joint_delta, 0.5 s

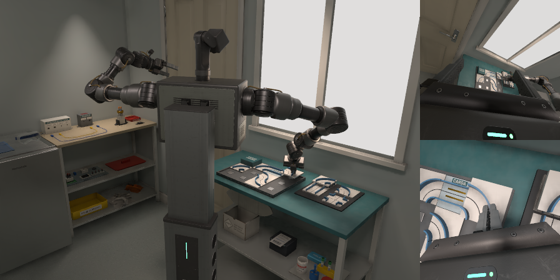R joints 67 56 -113 101 -16 -39 -68, 538 -378 892, 57 1 -82, 2 -100 0, 4. L joints 64 75 -16 120 -64 18 -54, 500 344 1432, 64 -68 -36, -55 -73 41, 110. Torso joints 893. Base. Camera -1347 -480 1690, 90 29 -32, 31 -95 0

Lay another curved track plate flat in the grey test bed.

R491492498492510493493496
